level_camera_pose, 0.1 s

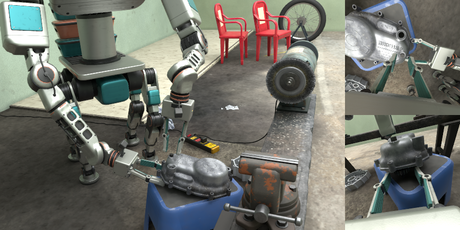R -71 672 1078, 93 27 -24, -25 0 -97, 72. L -32 557 1075, -18 98 0, -96 -17 24, 36. Camera 909, -2 37 93, 100 6 0
R482668520593527476475500403072 L492639519482598500404483524036

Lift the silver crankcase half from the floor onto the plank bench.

R469665523594527478478498403075 L497630523482598499404482521036
